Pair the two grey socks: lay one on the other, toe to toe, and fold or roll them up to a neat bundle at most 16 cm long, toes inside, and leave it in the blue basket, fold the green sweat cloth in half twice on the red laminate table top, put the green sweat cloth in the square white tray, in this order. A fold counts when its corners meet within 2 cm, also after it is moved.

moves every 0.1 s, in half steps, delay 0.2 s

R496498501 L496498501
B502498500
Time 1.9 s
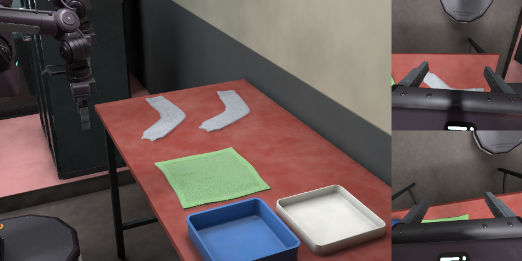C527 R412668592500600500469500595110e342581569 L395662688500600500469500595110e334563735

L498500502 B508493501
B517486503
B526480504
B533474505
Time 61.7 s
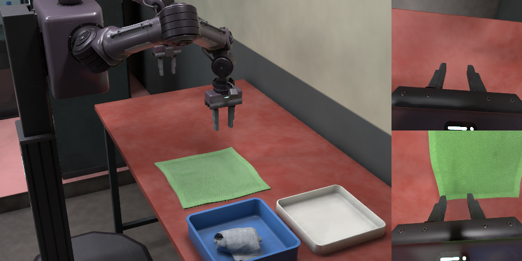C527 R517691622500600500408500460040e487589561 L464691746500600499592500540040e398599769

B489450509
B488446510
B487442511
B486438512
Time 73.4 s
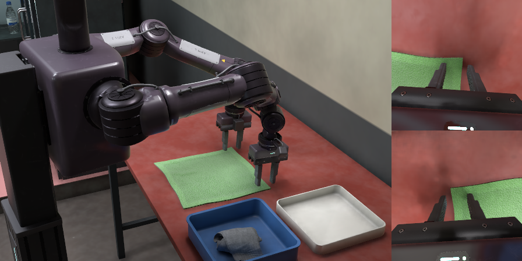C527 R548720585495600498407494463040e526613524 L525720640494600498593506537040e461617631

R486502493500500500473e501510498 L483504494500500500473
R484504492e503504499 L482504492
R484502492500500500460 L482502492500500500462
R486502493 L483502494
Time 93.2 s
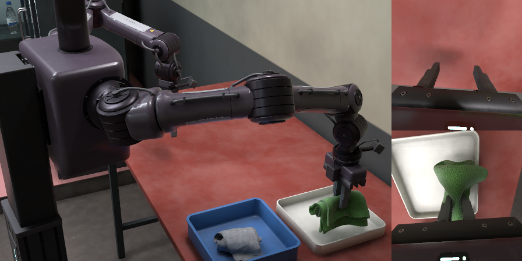C527 R589698526500600500539500408017e533603482 L473697630500600500538500408067e410603660

hold
R497498501
hold
R496498501
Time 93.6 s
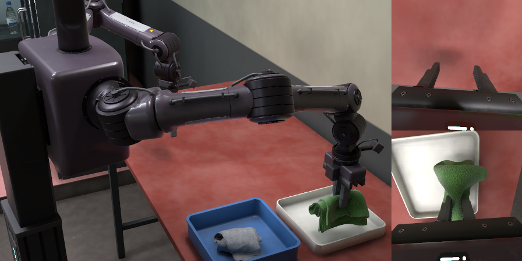C527 R589697526500600500539500408017e533603482 L473697630500600500538500408067e410603660

hold
hold
hold
hold
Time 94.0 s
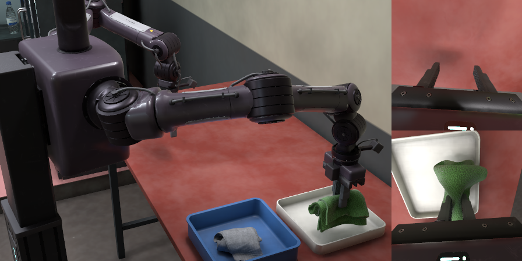C527 R589697527500600500539500408017e533603482 L473697630500600500538500408067e410603660

hold
hold
hold
hold
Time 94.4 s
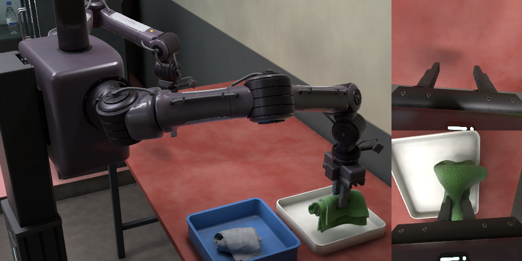C527 R589698527500600500539500408017e533603482 L473697630500600500538500408067e410603660

hold
R508520503
R514540509
R504544518
R491538526e504536531
R482534532e504534525
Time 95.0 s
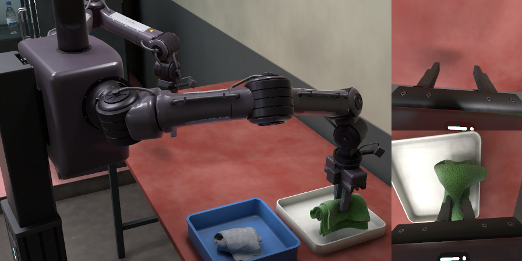C527 R591703528500600500538500408017e534607487 L473697630500600500538500408067e410603660

R480532533e501530528
R482530532
R484530528
R487526525
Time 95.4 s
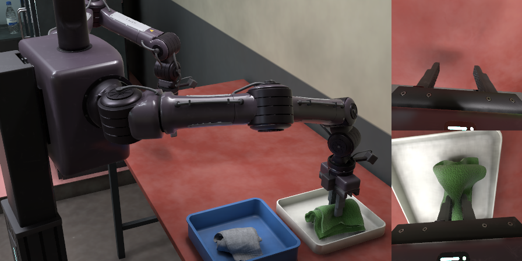C527 R588710534500600500538500408017e534612490 L473697630500600500538500408067e410603660

R490524518
R493522508
R496522501499500502514
R496520499
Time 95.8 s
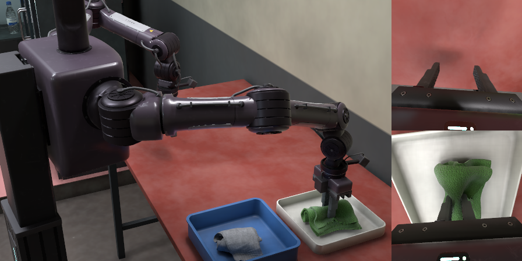C527 R586716540500600500538500408017e534615494 L473697630500600500538500408067e410603660

R494518498499498502529
R494518500502498501500
R496516499502500501532
R497508497
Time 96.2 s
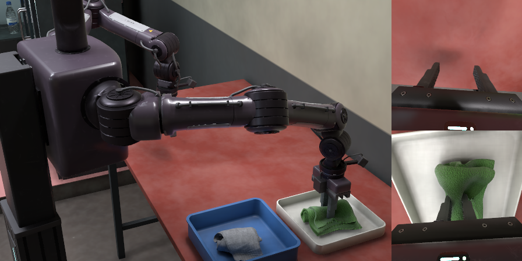C527 R586717541500600499539499408028e534616497 L472697630500600500538500408067e410603660

R494504498500500500519
hold
R495504496
R497504497
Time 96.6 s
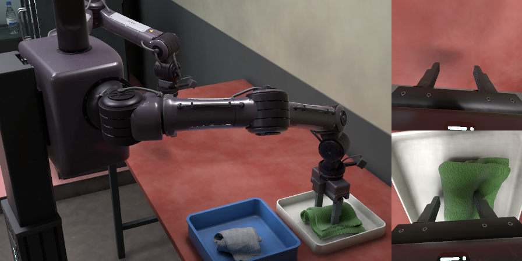C527 R585718542500600500539499408075e534617497 L473697630500600500538500408067e410603660

hold
hold
R495478496
R496454494
R493434491
